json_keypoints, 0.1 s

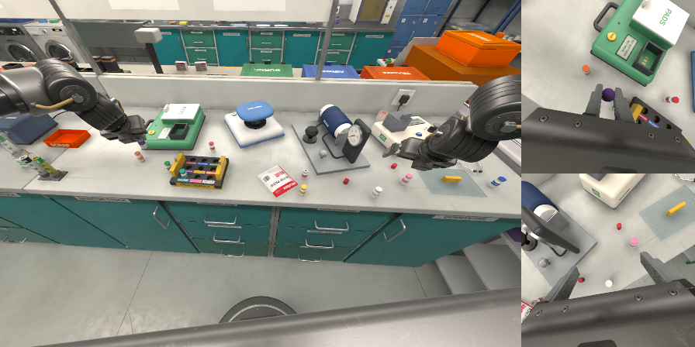R 486 -501 177, 52 -30 -80, -50 -87 0, 110. L 693 377 168, 56 13 -82, 23 -97 0, 21. Base. Camera 127 -8 578, 65 -6 -76, -10 -100 0
{"right": {"points": [423.9, -464.8, 273.1, 518.9, -444.2, 177.3, 454.0, -556.8, 177.0]}, "left": {"points": [625.6, 360.8, 266.2, 697.5, 356.8, 168.1, 688.0, 396.3, 168.0]}, "base": [0.0, 0.0, 0.000]}

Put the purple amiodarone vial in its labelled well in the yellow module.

{"right": {"points": [424.0, -465.0, 273.0, 519.0, -444.3, 177.2, 454.1, -557.0, 176.9]}, "left": {"points": [612.0, 301.9, 267.0, 683.1, 297.7, 168.9, 676.5, 331.8, 168.8]}}
